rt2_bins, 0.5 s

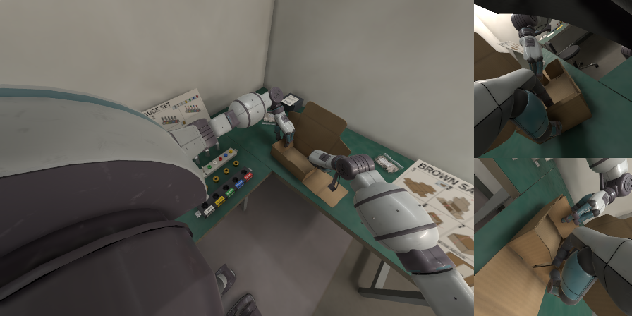R 717 126 852, 47 -4 -88, 8 100 0, 0, tips 24 47 133, 28 65 135, 9 56 79. L 703 340 859, -1 -18 -98, 7 98 -18, 13, tips 22 -33 153, 23 -79 154, 9 -54 85. Base. Camera 109 55 1514, 40 46 -80, 75 -66 0

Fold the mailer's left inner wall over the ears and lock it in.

0 128 128 128 128 128 128 254 128 128 128 128 128 128 128 128 128 128 124 121 154 126 127 254 128 124 127 129 134 127 128 128 126 128 128 128
